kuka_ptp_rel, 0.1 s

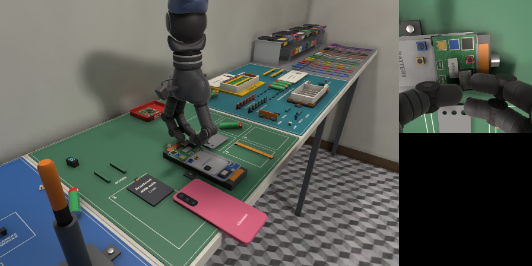R joints 121 16 -113 100 -72 27 153, 738 21 31, -1 -1 -100, 94 33 -1, 4, tips 0 -15 159, 15 14 161, -15 9 159. Torso joints 461. Base. Camera 246 231 349, 79 -38 -49, -43 -90 1

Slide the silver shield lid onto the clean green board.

PTP_REL {A1 -0.09, A2 -0.05, A3 -0.04, A4 -0.11, A5 0.03, A6 -0.06, A7 -0.06}
GRIP(0.0)
